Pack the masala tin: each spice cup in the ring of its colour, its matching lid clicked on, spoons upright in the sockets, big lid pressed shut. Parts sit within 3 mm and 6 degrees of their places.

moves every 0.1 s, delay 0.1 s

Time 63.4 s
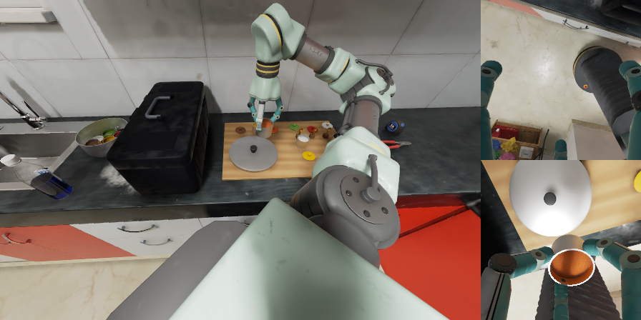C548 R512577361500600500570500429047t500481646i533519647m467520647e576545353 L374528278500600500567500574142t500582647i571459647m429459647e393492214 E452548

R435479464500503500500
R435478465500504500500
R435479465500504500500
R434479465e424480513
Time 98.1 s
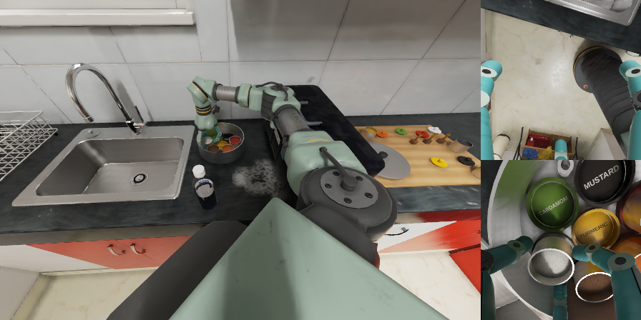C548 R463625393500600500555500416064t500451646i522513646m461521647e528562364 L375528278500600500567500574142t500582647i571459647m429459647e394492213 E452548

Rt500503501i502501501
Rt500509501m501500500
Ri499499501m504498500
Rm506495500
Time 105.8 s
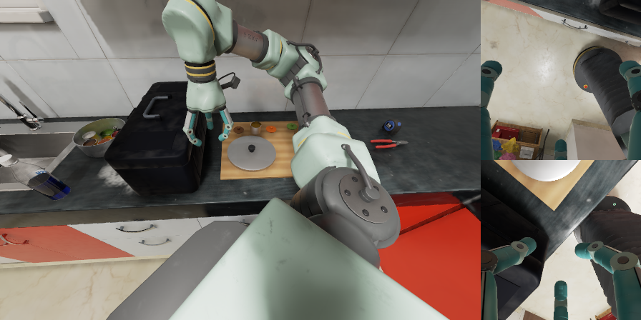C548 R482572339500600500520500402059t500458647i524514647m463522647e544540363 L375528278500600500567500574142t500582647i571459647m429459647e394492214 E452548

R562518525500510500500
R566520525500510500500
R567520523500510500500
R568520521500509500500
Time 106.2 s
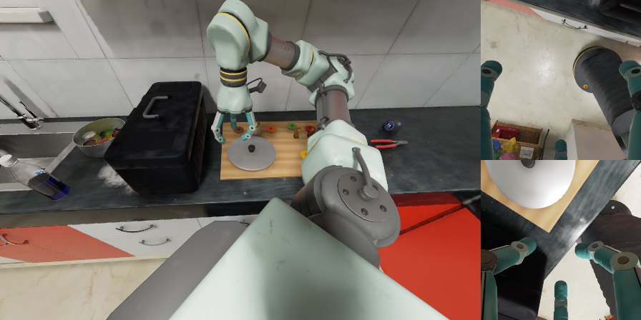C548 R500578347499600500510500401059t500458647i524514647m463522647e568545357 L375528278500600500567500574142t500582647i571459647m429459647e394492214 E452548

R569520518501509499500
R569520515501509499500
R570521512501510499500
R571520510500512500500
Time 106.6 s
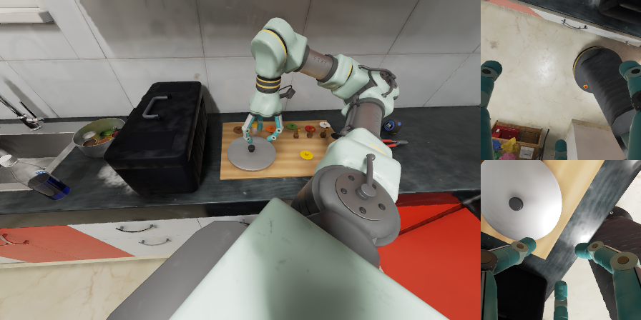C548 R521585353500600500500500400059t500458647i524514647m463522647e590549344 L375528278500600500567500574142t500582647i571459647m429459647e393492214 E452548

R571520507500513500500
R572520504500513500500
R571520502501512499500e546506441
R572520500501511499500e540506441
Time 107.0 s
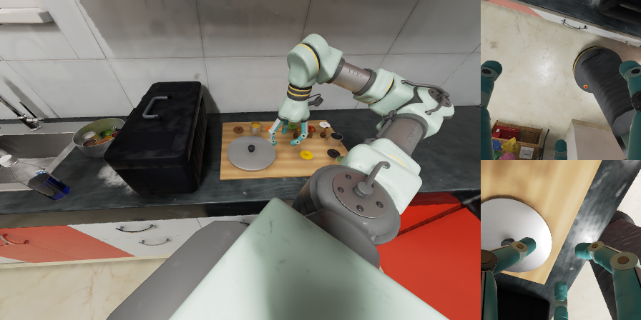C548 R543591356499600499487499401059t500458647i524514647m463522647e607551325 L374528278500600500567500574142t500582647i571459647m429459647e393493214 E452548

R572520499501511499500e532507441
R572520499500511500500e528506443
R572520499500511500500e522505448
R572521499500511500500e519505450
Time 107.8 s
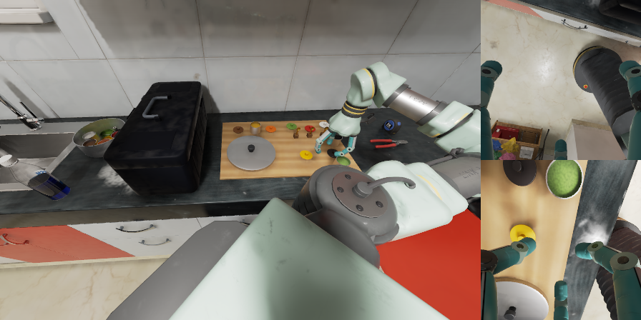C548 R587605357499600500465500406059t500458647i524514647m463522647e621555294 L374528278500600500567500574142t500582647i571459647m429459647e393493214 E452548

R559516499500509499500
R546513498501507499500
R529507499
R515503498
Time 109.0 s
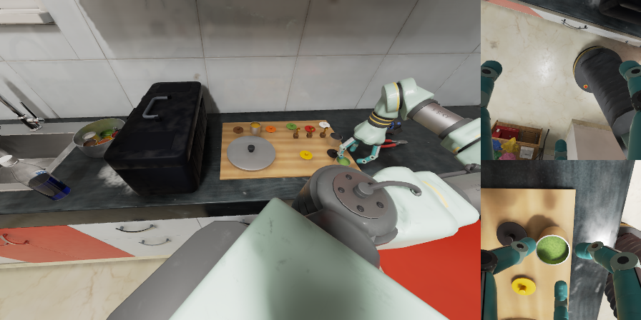C548 R607614357500600500455499411059t500458647i524514647m463522647e622558288 L374528278500600500567500574142t500582647i571459647m429459647e393493214 E452548

R499526498e498520501
R500521498e498517501
R500513498e499510500
Re499506501
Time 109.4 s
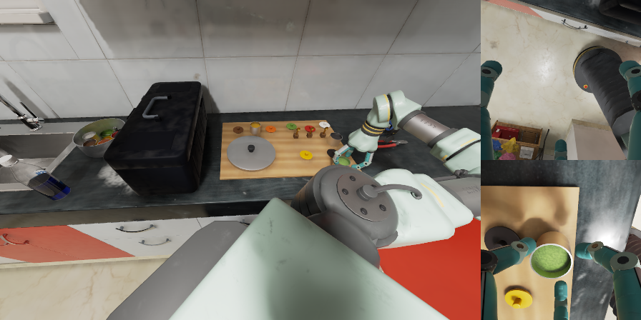C548 R607622357500600500455499411059t500458647i524514647m463522647e621563288 L374528278500600500567500574142t500582647i571459647m429459647e393493214 E452548

hold
hold
hold
hold
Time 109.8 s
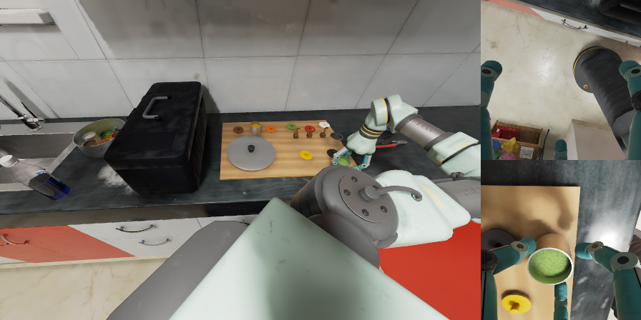C548 R607624357500600500455500411059t500458647i524514647m463522647e621564288 L374528278500600500567500574142t500582647i571459647m429459647e393493214 E452548

Rt500507499i492496499m506496499
hold
Ri494496500m505497500
Rt500504499m505497500
Rt500506499i496497500m508495499
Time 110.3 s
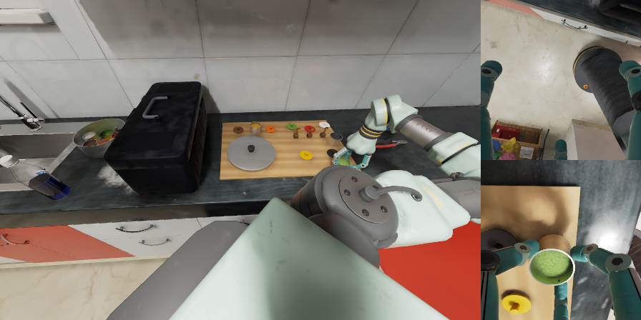C548 R607624357500600500455500411050t500462647i519511647m466520647e621564288 L374528278500600500567500574142t500582647i571459647m429459647e393493214 E452548

Rt500507499i494496499m510494499
Rt500509499i493495498m512492498
Ri491495497m513491497
Rt500511498i490495495m513491496
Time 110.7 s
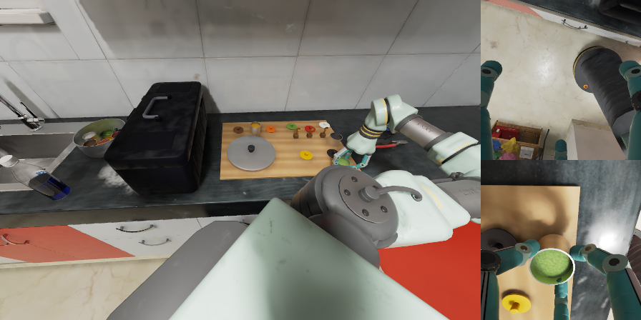C548 R607623357500600500455499411047t500463647i518510648m468519648e621564288 L374528278500600500567500574142t500582647i571459647m429459647e393493214 E452548

hold
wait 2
R500485499
R500469499
R499449499
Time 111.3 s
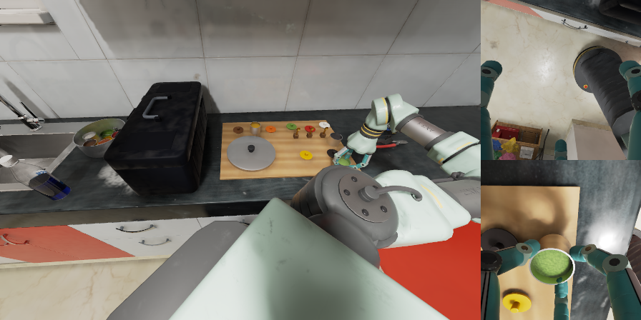C548 R607621357500600500455500411047t500463647i518510647m468519648e621562288 L374528278500600500567500574142t500582647i571459647m429459647e393493214 E452548

R495437498
R479438498e499468510
R461447498e497477516
R443460498e495488524
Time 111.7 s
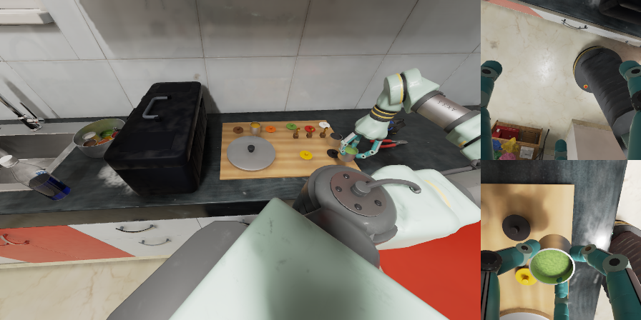C548 R602603357500600500455500411047t500463647i518510647m468519648e622552290 L374528278500600500567500574142t500582647i571459647m429459647e393493214 E452548

R434470498e493493530
R428477498e490497538
R426479497e487500544
R425480497e484502549
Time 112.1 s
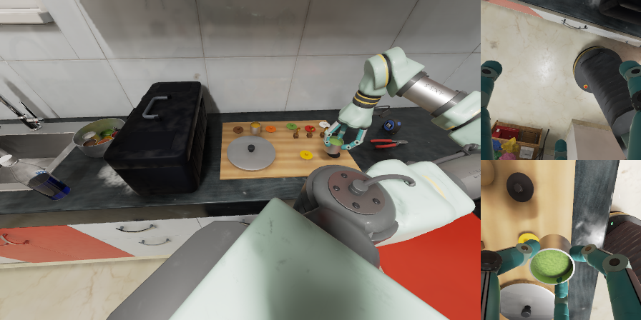C548 R581594357500600500455500411047t500463647i518510647m468519648e619550300 L374528278500600500567500574142t500582647i571459647m429459647e393493214 E452548

R425480497e478502556
R425480497
R425480497
R425481496
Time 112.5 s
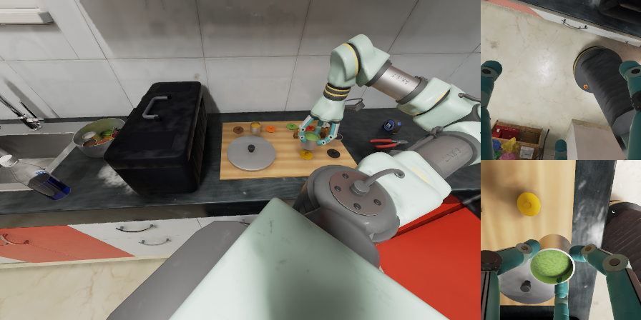C548 R558589356500600500455500411047t500463647i518510647m468519648e612550317 L374528278500600500567500574142t500582647i571459647m429459647e393493214 E452548

R425481495
R425480494
R426480492
R426480490
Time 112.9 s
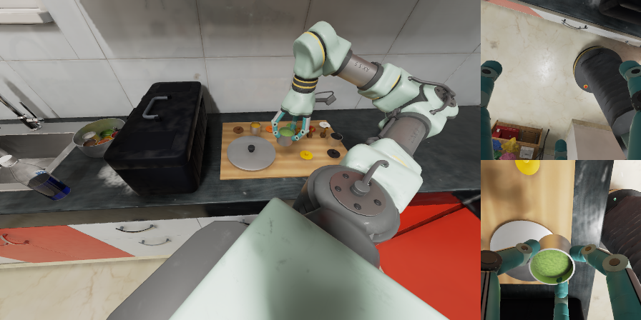C548 R534583355500600500455500411047t500463647i518510647m468519648e597549337 L374528278500600500567500574142t500582647i571459647m429459647e393493214 E452548

R426480488
R426480486
R426480484e421489544
R426480482e421482536
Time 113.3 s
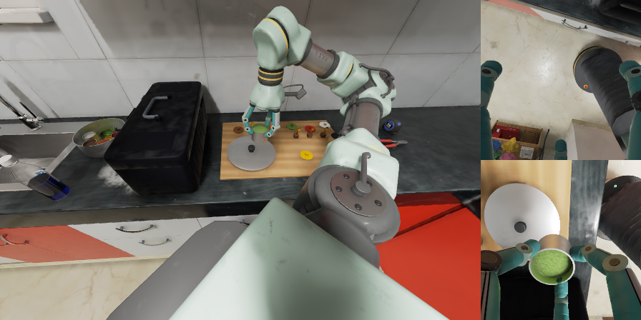C548 R511577352500600500455500411047t500463647i518510647m468519648e575548354 L374528278500600500567500574142t500582647i571459647m429459647e393493214 E452548

R427480480e422478529
R428480478e421476522
R428479477e421475516
R428480476e421476510
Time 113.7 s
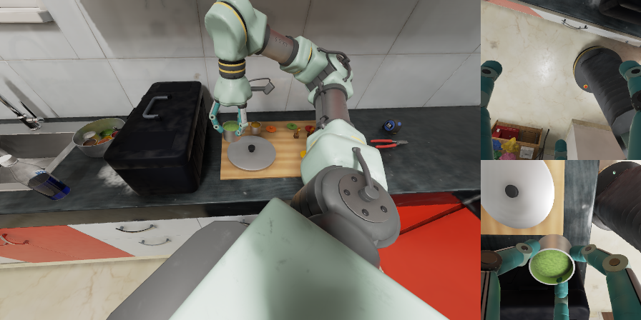C548 R489572346500600500455500411047t500463647i518510647m468519648e551540362 L375528278500600500567500574142t500582647i571459647m429459647e394492214 E452548

R428480476
R429480477
R431481477
R441484480
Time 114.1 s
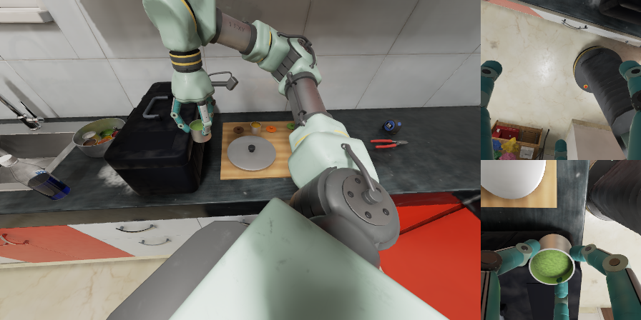C548 R467566340500600500455500411047t500463647i518510647m468519648e527533362 L375528278500600500567500574142t500582647i571459647m429459647e394492214 E452548

R454487484
R472491489
R486494494
hold
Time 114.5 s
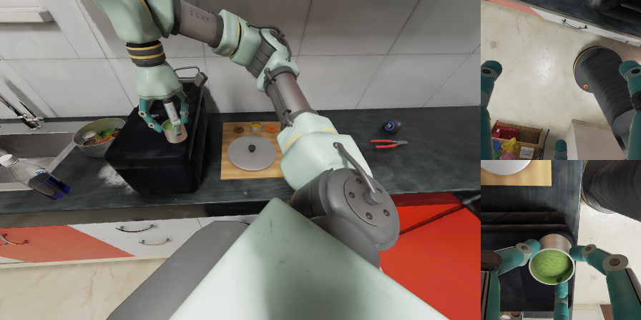C548 R455563336500600500455500411047t500463647i518510647m468519648e516530360 L375528278500600500567500574142t500582647i571459647m429459647e394492214 E452548

hold
hold
hold
hold
B503502500
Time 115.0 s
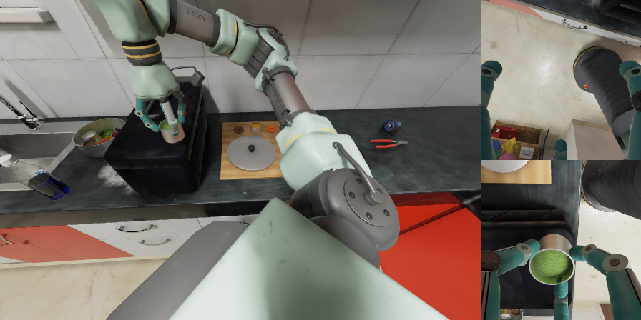C548 R455563336500600500455500411047t500463647i518510647m468519648e515530360 L375528278500600500567500574142t500582647i571459647m429459647e394492214 E452548

B508506500
B514511500
B519516500
B525520500
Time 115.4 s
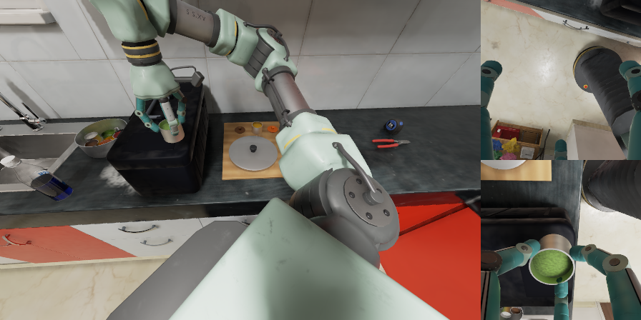C548 R454563336499600500455499411047t500463647i518510647m468519648e511530360 L374528278500600500567500574142t500582647i571459647m429459647e391493214 E452548

B531524499
B535528499
B539532500
B543535500
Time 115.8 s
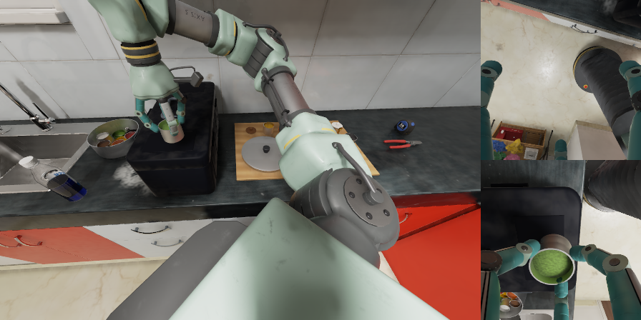C548 R454563336500600500455500411047t500463647i518510647m468519648e511530360 L374528278500600500567500574142t500582647i571459647m429459647e391493214 E452548

B547537500
R499499498 B550539499
B552542500
B553543500
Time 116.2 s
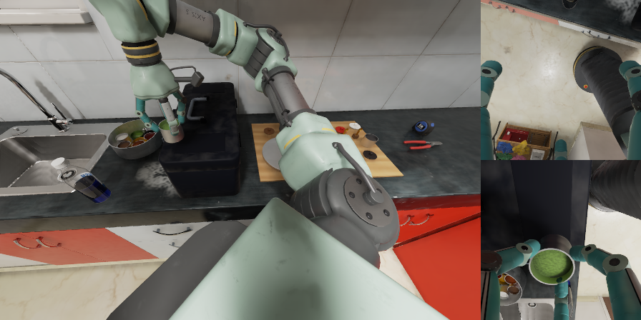C548 R454563336500600500455500411047t500463647i518510647m468519648e511530360 L374528278500600500567500574142t500582647i571459647m429459647e390492214 E452548

B555544500
B555544499
B555544499
B554543499
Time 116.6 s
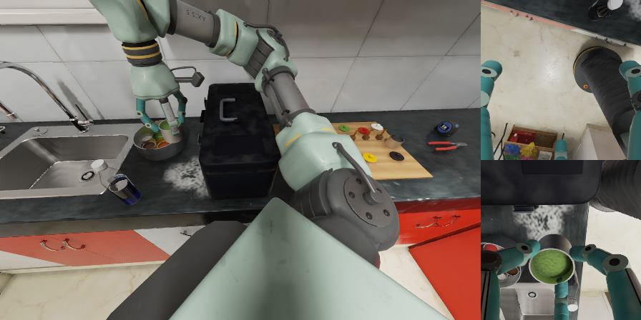C548 R455563336500600500455500411047t500463647i518510647m468519648e511530360 L375528278500600500567500574142t500582647i571459647m429459647e390492214 E452548

B553542500
B551541500
B548539500
B545536499
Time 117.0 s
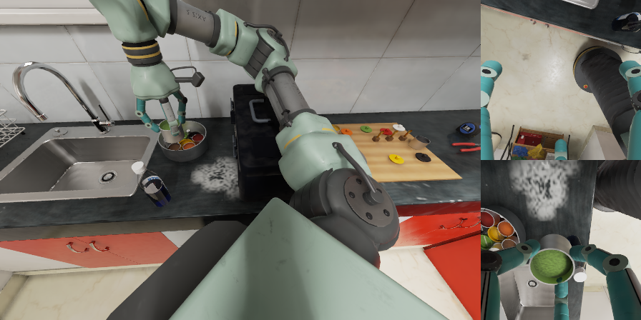C548 R455563336500600500455500411047t500463647i518510647m468519648e512530360 L375528278500600500567500574142t500582647i571459647m429459647e391492213 E452548

B541533499
B537529500
B532526500
B527522500
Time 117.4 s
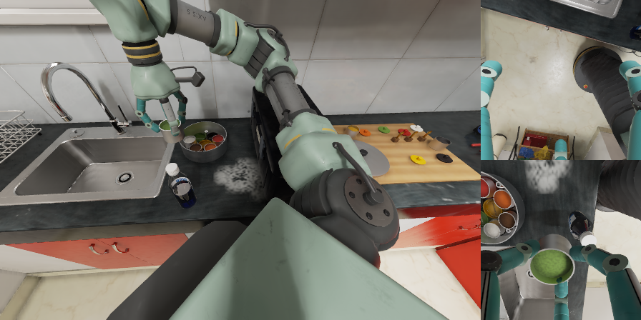C548 R455563335500600500455500411047t500463647i518510647m468519648e514530360 L375528278500600500567500574142t500582647i571459647m429459647e393492213 E452548

B522518500
B517513500
B511508500
B505504500
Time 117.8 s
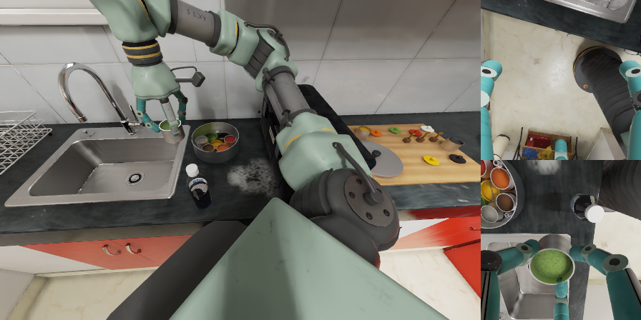C548 R455563335500600500455500411047t500463647i518510647m468519648e516530360 L375528277500600500567500574142t500582647i571459647m429459647e395492213 E452548

hold
hold
hold
hold
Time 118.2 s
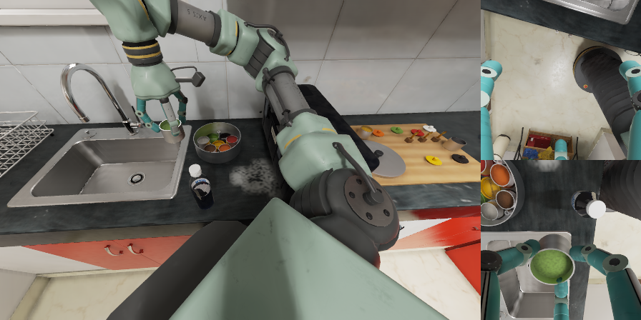C548 R455563335500600500455500411047t500463647i518510647m468519648e515530360 L375528278500600500567500574142t500582647i571459647m429459647e394492213 E452548

hold
hold
hold
hold
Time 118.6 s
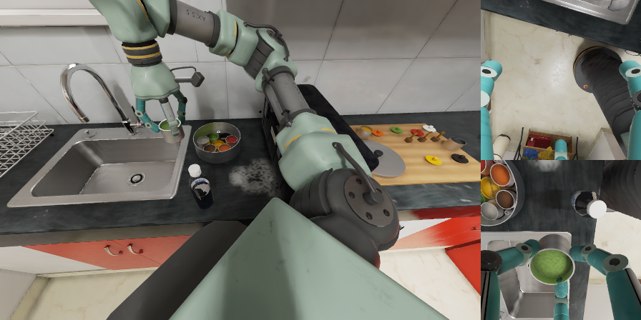C548 R455563336500600500455500411047t500463647i518510647m468519648e515530360 L375528278500600500567500574142t500582647i571459647m429459647e394492214 E452548

R503509507
R504522517
R505537530
R507547540
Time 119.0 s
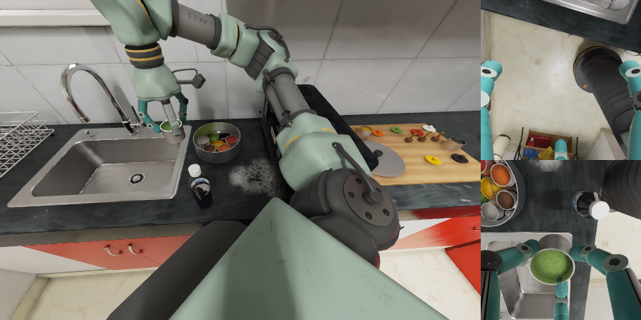C548 R455567339500600500455500411047t500463647i518510647m468519648e517534362 L375528278500600500567500574142t500582647i571459647m429459647e394492214 E452548

R509549549
R511547556
R512541561501500500500
R512534565 L501499498
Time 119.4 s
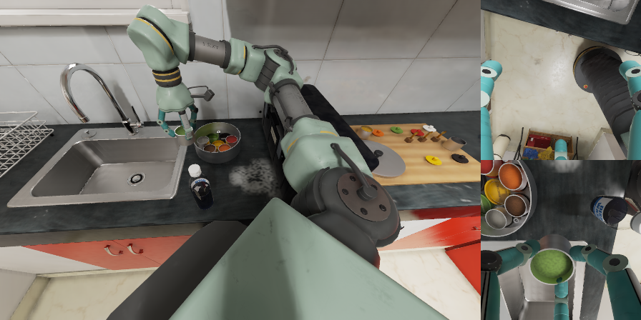C548 R457582354500600499455499411047t500463647i518510647m468519648e525543364 L375528278500600500567500574142t500582647i571459647m429459647e394492213 E452548

R513529568
R513526570
R513525571
R513524571
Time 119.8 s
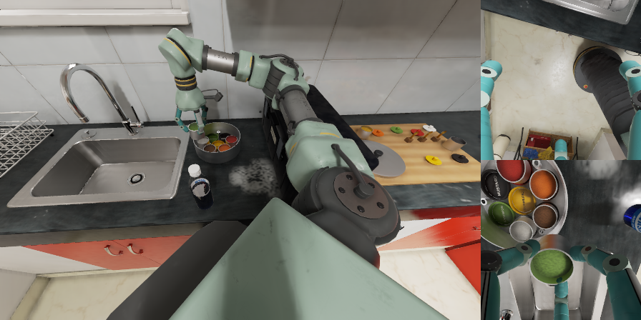C548 R461592375500600499455499411047t500463647i518510647m468519648e529546364 L375528278500600500567500574142t500582647i571459647m429459647e394492213 E452548

R512524570
R512524566
R509525552
R507524535
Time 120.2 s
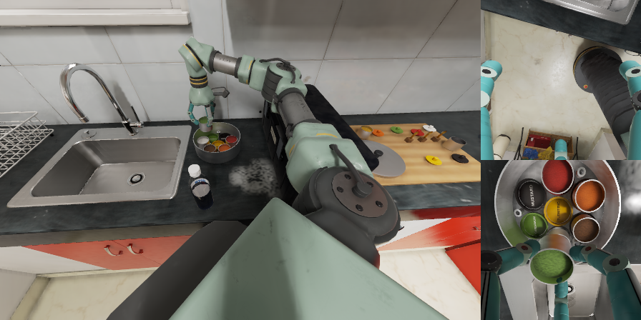C548 R464600397500600499455499411047t500463647i518510647m468519648e526549364 L375528278500600500567500574142t500582647i571459647m429459647e394492213 E452548

R504517518
R502509507
hold
hold
